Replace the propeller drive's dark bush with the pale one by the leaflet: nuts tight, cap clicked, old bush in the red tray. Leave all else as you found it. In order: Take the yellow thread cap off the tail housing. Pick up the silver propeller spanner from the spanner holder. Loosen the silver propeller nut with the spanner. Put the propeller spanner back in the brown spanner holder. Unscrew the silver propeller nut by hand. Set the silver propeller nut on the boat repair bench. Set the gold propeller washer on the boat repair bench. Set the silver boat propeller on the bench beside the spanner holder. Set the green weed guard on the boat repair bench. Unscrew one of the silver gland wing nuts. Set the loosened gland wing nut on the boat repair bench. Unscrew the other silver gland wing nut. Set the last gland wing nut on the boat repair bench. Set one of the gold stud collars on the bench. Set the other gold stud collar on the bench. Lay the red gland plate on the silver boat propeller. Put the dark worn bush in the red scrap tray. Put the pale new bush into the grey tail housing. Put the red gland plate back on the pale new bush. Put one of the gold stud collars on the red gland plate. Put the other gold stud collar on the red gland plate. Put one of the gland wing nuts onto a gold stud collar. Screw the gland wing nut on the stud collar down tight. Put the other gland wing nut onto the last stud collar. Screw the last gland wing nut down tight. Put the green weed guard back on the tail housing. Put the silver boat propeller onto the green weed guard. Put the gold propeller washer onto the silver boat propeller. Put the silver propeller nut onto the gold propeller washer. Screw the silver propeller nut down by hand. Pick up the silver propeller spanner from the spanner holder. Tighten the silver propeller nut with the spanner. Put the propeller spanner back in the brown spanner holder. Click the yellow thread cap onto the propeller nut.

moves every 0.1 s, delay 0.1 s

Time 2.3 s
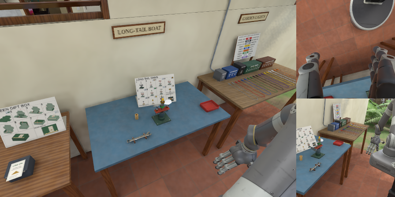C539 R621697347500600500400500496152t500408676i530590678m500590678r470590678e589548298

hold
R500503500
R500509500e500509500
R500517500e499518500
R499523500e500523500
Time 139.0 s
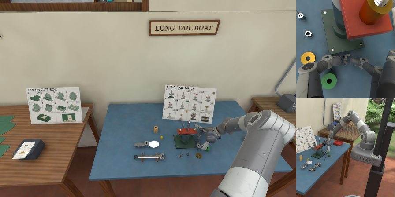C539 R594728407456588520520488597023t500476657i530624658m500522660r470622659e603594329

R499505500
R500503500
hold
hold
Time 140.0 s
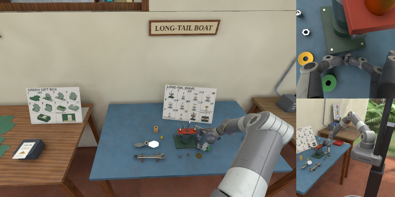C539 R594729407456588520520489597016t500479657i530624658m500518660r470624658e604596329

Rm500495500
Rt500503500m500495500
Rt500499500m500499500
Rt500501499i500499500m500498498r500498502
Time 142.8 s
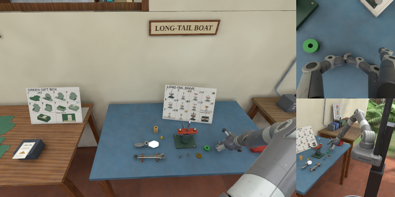C539 R632725400484587546584487553005t500483658i530604672m500511660r470596676e613588314

Ri500501499m500497498r500507496
Ri500506497r500510495
Ri500507496r500510495
Ri500506497r500508496
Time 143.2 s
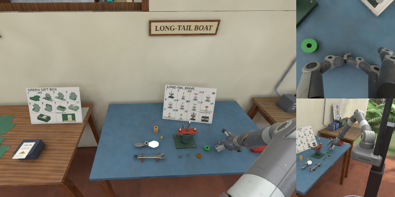C539 R632727400485587546584487553005t500483658i530603672m500511660r470602673e614589314

hold
hold
R500504500i500501499r500502499
R500508500
R500508500
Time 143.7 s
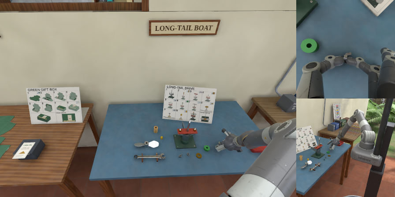C539 R632727400485587546584487553005t500483658i530608669m500511660r470609669e614589315

R499505499i500501499r500502498
R499503499r500502498
Ri500499501m500496498r500500499
Rt500503499i500496502m500495498r500495503
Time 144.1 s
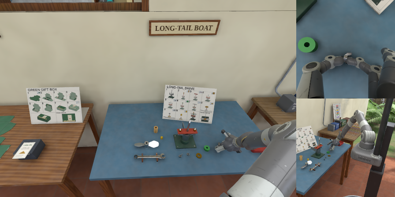C539 R632729400485587546584486553005t500483658i530609669m500512659r470610668e615591315

Ri500493504m500494498r500492505
Rt500504498i500492505m500494497r500492505
Ri500493504m500493497r500492505
Ri500493504r500492505
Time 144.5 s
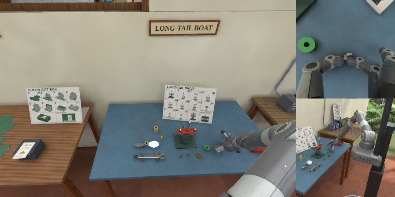C539 R633729400485587546584486553005t500483658i530603672m500511659r470608669e615591315

Rr500492505
R499502500500500501500t500503498i500497501m500495497r500494503
Rt500501499i500501499m500498499r500498501
R499501500t500499500i500503498m500501500r500501499
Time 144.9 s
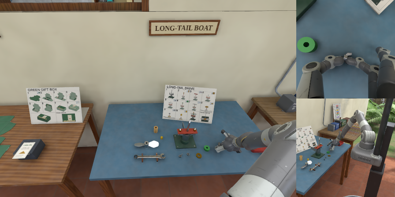C539 R633729400486587547584485553005t500483658i530597675m500511660r470607670e615591314

Rt500498500m500502500
Rt500496500m500504500
R500500499t500495500i500501500m500505500
R500499499t500488501i500511494m500515500r500506496
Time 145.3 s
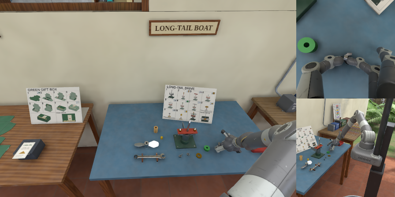C539 R632729400485587547584486553008t500482658i530599674m500513659r470608669e615591314

R500494500t500486500i500515491m500517500r500508495
R501489500i500516490r500515489
R500485500500499500500i500514490
R500484500500496500500i500511491
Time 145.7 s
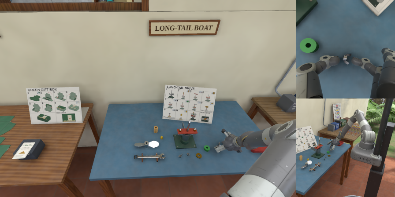C539 R632728400485587547584486553032t500471658i530610668m500527660r470615665e614589314

R501486501500487500500i500508494r500503497
R501491501501479499500
R501493501501473499500
R501492501501469500500
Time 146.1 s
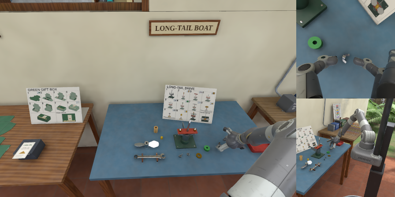C539 R633721400479587545576485564042t500466658i530623658m500531660r470624658e614587313

R501492502501468500500
R500493502502468500500
R500493502502468500500
R500495502502469500500
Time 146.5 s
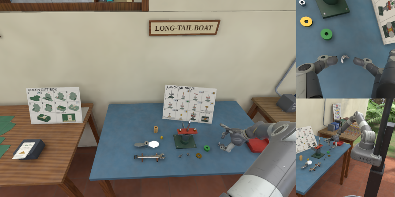C539 R632718401460586531533482593042t500466658i530624657m500532660r470624657e615596316

R499500503501469500500
R499505503501470501500
R499507503501473501500
R499508503501477501500
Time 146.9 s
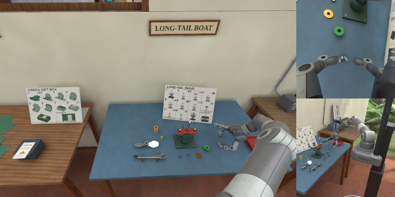C539 R632716401451586514492480598042t500466658i530624657m500531660r470624657e614612324

R499507502501483500500
R499505501500490500500
R499502500500496500500
hold
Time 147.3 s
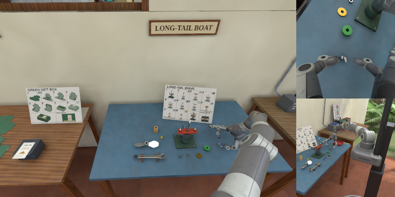C539 R632719401448586499462478590042t500466658i530624657m500531660r470624657e608628330

R500500500500499500500
hold
hold
hold
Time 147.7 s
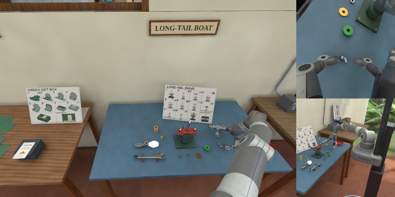C539 R632720401448586498460478589042t500466658i530624657m500531660r470624657e608630330

R500503500500503500500
R499507500500506500500
R499510500500509500500
R499512500500511500500
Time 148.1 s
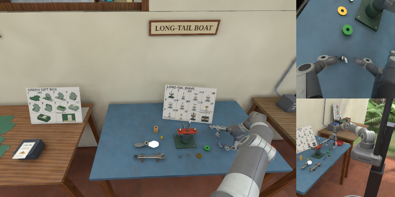C539 R632721401448585500464478591042t500466658i530624657m500531660r470624657e609628330

R500514500500508500500
R500514500500504500500
R500512500
R501508500
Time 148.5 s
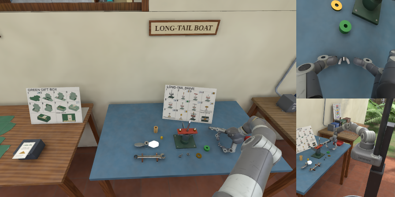C539 R632727402448585506475478594042t500466658i530624657m500531660r470624657e611627328

R500505500
hold
hold
R500504500501500500500
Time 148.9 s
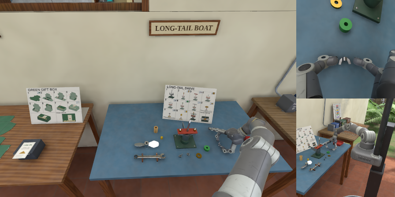C539 R632729402448585506475479595041t500467657i530624657m500531660r470624657e611629328

Rt500499502
hold
hold
Rt500505501m500496500
hold
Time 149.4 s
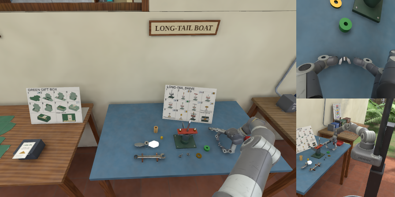C539 R632729402449586506476479595041t500467657i530624657m500531660r470624657e611628328

Rm500496501
Rt500503501m500496501
Rt500503500m500495500
Rm500495500
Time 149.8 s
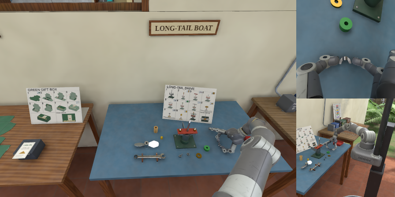C539 R632729402449586506476479595033t500471658i530624657m500527660r470624657e611628328

Rt500503500m500495500
Rt500503501m500495500
Rt500503501m500498500
Rt500499500m500498499
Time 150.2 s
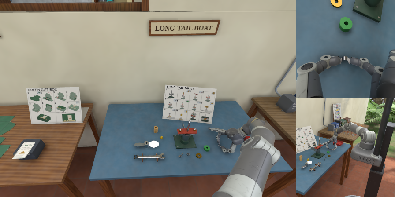C539 R632729402449586506476479595026t500473657i530624657m500522660r470624657e611628328

Rt500501499i500498502m500496498r500497503
Rt500502498i500493506m500493496r500493506
R498502501t500503499r500493506
R499499500t500504500i500492507m500493498r500492506
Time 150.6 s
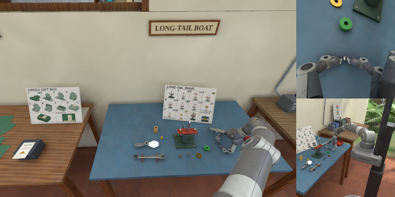C539 R632729402449586506476479595025t500473657i530623659m500521660r470622659e611628328

R499494500t500504499i500492506m500494498r500492506
R499487500t500504499i500492506m500495499r500492506
R500483500501500497500t500503499m500498500r500492505
R500485500503500492500i500502498r500493504
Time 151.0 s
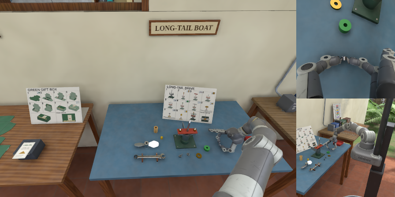C539 R632727402449585506476478594024t500473658i530613667m500520659r470614666e611625327

R499488499504499488500i500505496r500497502
R497490499505499484500m500497499r500498501
R497491500506500482500m500496498r500498501
R497493499506500481500t500503499i500504497m500495498r500495503
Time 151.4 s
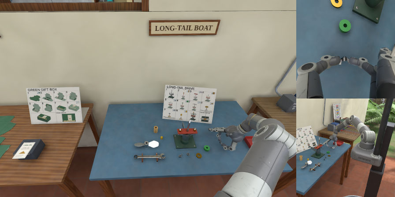C539 R631721402464593511471477593023t500474658i530608670m500520660r470607670e611604324

R497497498506500479500t500503498i500503498r500493504
R496501498507500477500t500504498i500502499m500495498r500493504
R496503499507500478500t500504499i500501499m500494498r500494503
R497504499506500480500r500496502
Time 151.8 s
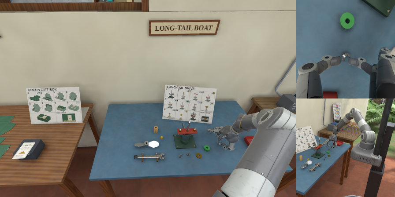C539 R631720401489597520465478591018t500476657i530607671m500516659r470601673e603584323

R499504500504500486500t500504502i500516487m500497502r500526482
R500502500502499493500t500504501m500498502
Rt500504501m500498502
Rt500505500i500506495m500496501
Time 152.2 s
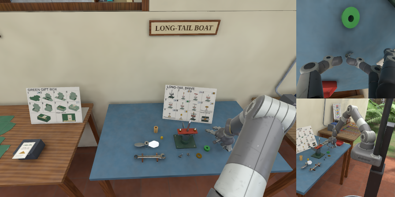C539 R631721401513595528460479589010t500479657i530615665m500512659r470609669e594577328

Rt500505500m500496500
Rt500505500i500501499m500496500
Rt500499500m500506500
R500499500500501500500t500490500m500515500
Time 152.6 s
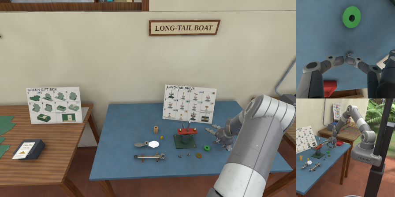C539 R631722401513595528459480589000t500485658i530625657m500508660r470624657e593577328

R500499500499503501500t500481500m500523500
R500499500498506502500t500478504m500527508
R500499501497508502500t500479512m500523514
R500498501496510502500t500483513
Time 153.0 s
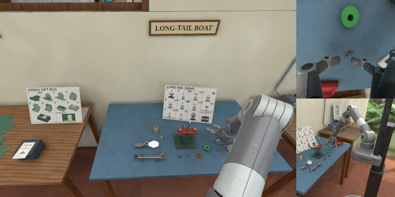C539 R631721401513596526464480591034t500471659i530625657m500528661r470624657e592578329

R501497502496512503500m500507506
R501498502496512504500
R501498501496512504500t500497502
R500498501496513504500t500498501
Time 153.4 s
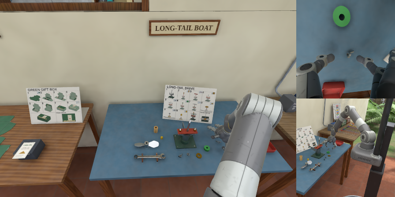C539 R631720402512598518481484597066t500454671i530625657m500543673r470624657e588579333

R500497502496513504500t500501499
R501497501496512504500
R501498501496512505500
R502498501497512505500
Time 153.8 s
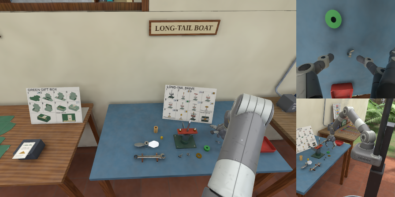C539 R631719402509599510501490599067t500453672i530625657m500543673r470624657e585582336

R501498501498511505500
R501498501498509504500
R501499500498507503500
R500499501499505502500
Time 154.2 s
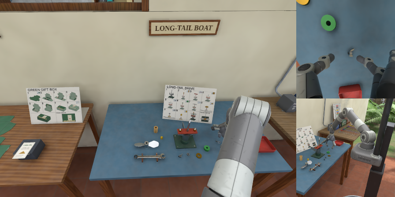C539 R631718402504600505517494598065t500455671i530625657m500543673r470624657e586585337

R500499501499504501500
R500499500500502501500
hold
hold
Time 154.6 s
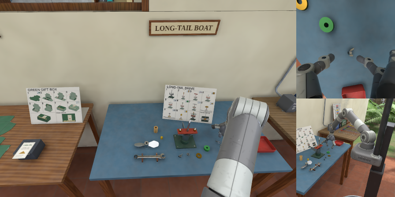C539 R632718402501600503525496597065t500455671i530625657m500543673r470624657e587586338

hold
hold
R501509499500501500500
R501516499
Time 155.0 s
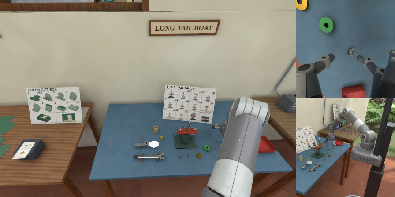C539 R632718402501600504525496597065t500455671i530625657m500543673r470624657e587586338

R501517499
R500512499500500500500
R499508499
R500506499
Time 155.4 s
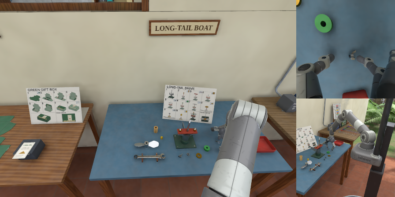C539 R632725402501600503525497597065t500455671i530625657m500543673r470624657e588590339

R500504498
R499502497
R499500497
R499499496
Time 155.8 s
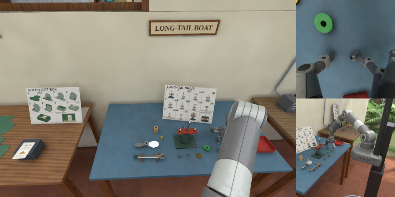C539 R631727401501600503525496597065t500455671i530625657m500543673r470624657e588591339

R499498495
R498498495
R498498495
R499498495
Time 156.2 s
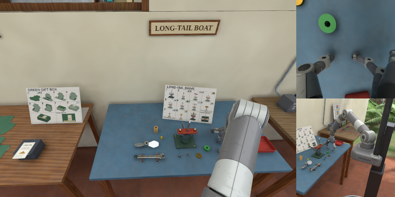C539 R631726399501600504525496597065t500455671i530625657m500543673r470624657e588589338

R499498495
R498498495
R498498494
R498499494
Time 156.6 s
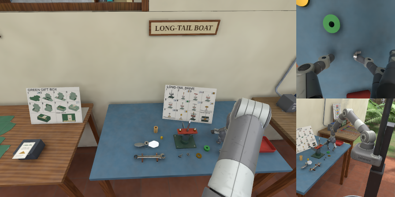C539 R630725397501600504525496597065t500455671i530625657m500544673r470624657e588587337

R498499494
R498499494
R499498496
R499496498
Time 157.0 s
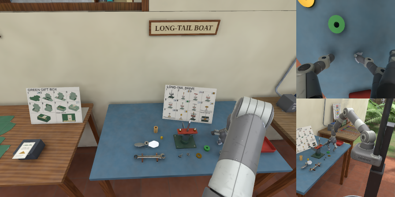C539 R630725394501600504525496597065t500455671i530625657m500544673r470624657e588585336

R500493500
R500489502
R501487505
R502488507
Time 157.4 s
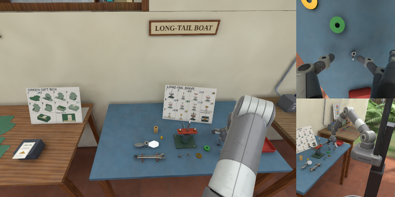C539 R630722394501600504525496597065t500455671i530625657m500544673r470624657e587583335

R502493505
R501497502
hold
hold
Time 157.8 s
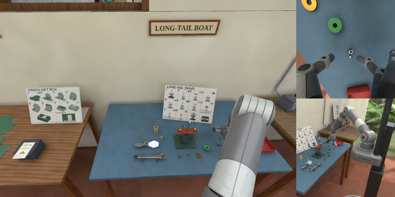C539 R630718396501600503525496597065t500455671i530625657m500544673r470624657e587582335

hold
R495495501t500505494m500491487
R488489502t500512487m500488487
R477479504500499499500m500489489
R469471506500498498500t500508491m500490496
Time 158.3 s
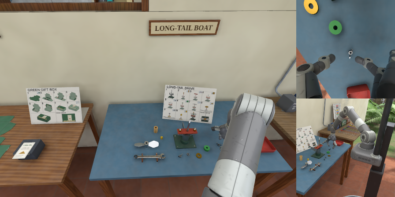C539 R628716397501600504525496597052t500460667i530625657m500535664r470624657e585580335

R464466507499497498500m500494499
R462465507499496499500t500502499m500494500
R461465507499496499500t500502501m500495500
R461465507499496498500t500504502m500495500
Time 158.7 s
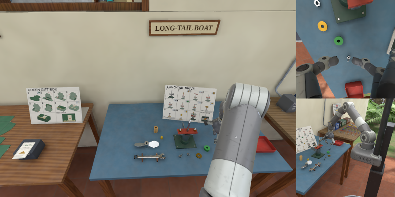C539 R613702399503600504521495598035t500469656i530625657m500527660r470624657e573567333

R461464507499496498500t500503501m500499500
R462465507500496498500t500504499i500497503m500497498r500497502
R463465507500496498500t500503500i500501500m500499500r500501500
R462465507499495498500t500500499i500500501m500498500
